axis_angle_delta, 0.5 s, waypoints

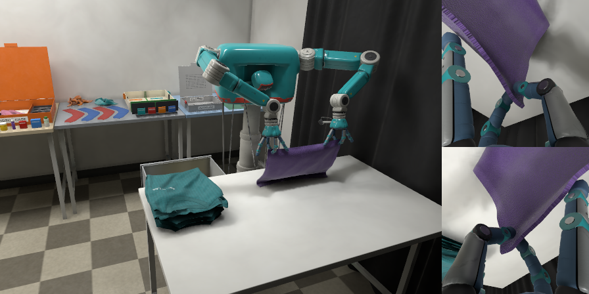R 440 -8 1015, 21 5 -98, 95 21 21, 0, tips 0 -9 120, 82 0 119, 0 5 118, -75 0 122. L 359 365 1015, 21 4 -98, -96 -20 -22, 0, tips 0 6 120, 83 0 119, 0 -6 120, -85 0 117. Base. Camera 1773 -472 1615, -91 15 -39, 15 99 3

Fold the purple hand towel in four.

right position: 2.5 0.6 -3.0; rotation: 0.26 -0.96 -0.01 3.2; gripper: 0.0; thumb: 0.0 1.7 -1.2; index: 0.3 0.0 -0.1; middle: 0.0 -2.2 -1.7; ring: 0.0 0.0 0.0
left position: 2.6 0.5 -3.0; rotation: 0.21 -0.98 0.02 3.2; thumb: 0.0 -1.6 -1.2; index: 0.2 0.0 -0.2; middle: 0.0 2.6 -2.2; ring: -0.1 0.0 0.0
base: 0.0 0.0 0.0
